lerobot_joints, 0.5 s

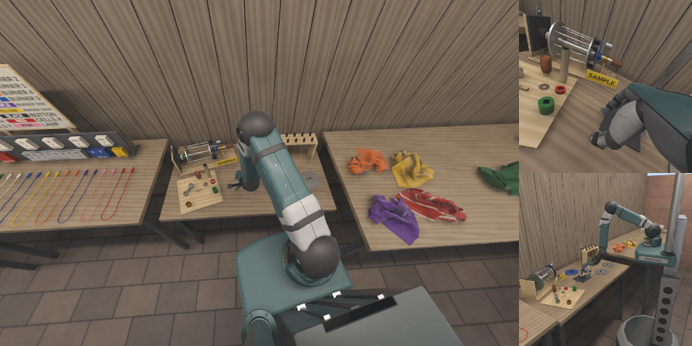R joints -13 57 119 -39 30, 548 143 84, 9 33 -94, 98 -18 3, 28, tips 15 17 124, 15 76 126, 6 44 74. Torso joints 704. Camera 10 154 926, 56 -15 -82, -26 -96 0
{"j1.pos": -13.0, "j2.pos": 56.8, "j3.pos": 119.5, "j4.pos": -39.2, "j5.pos": 30.1, "grip.pos": 29, "thumb_x.pos": 15.2, "thumb_y.pos": 17.0, "thumb_z.pos": 124.1, "index_x.pos": 15.3, "index_y.pos": 76.1, "index_z.pos": 125.8, "middle_x.pos": 6.5, "middle_y.pos": 43.6, "middle_z.pos": 73.9, "t1.pos": 704.3}

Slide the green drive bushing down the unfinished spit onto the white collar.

{"j1.pos": -20.2, "j2.pos": 57.2, "j3.pos": 108.4, "j4.pos": -24.2, "j5.pos": 19.8, "grip.pos": 29, "thumb_x.pos": 15.3, "thumb_y.pos": 16.8, "thumb_z.pos": 124.2, "index_x.pos": 15.3, "index_y.pos": 76.0, "index_z.pos": 125.9, "middle_x.pos": 6.5, "middle_y.pos": 43.7, "middle_z.pos": 74.0, "t1.pos": 704.3}
